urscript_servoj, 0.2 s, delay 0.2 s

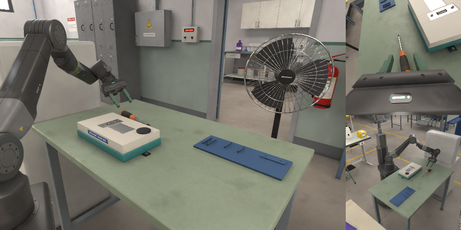R joints -55 56 58 -38 100 -33, 530 342 82, 22 -75 -63, -97 -13 -19, 55. Torso joints 319. Base. Camera 200 -625 371, 50 80 -33, 85 -53 1
servoj([-0.9564, 0.9827, 1.0062, -0.6708, 1.7538, -0.5727])
rq_move(126)
set_torso([0.319])
set_base([0.000, 0.000, 0.0000])

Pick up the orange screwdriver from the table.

servoj([-0.9508, 1.0580, 0.9569, -0.7188, 1.7790, -0.7988])
